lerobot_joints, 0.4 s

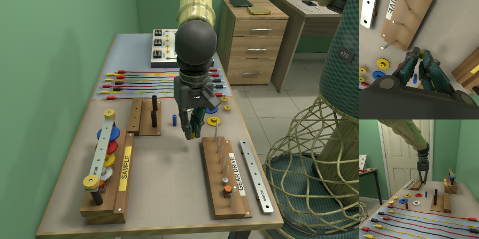R joints 106 14 71 96 -75 -73 -19, 703 127 75, 0 0 -100, 99 11 0, 11. Torso joints 552. Camera 817 576 499, -14 -75 -65, -98 18 1
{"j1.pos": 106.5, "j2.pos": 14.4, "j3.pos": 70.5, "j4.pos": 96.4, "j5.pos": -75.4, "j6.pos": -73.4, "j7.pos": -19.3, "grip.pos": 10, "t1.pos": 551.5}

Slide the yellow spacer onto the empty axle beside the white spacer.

{"j1.pos": 109.6, "j2.pos": 8.3, "j3.pos": 73.1, "j4.pos": 95.5, "j5.pos": -71.5, "j6.pos": -74.7, "j7.pos": -5.3, "grip.pos": 0, "t1.pos": 550.1}
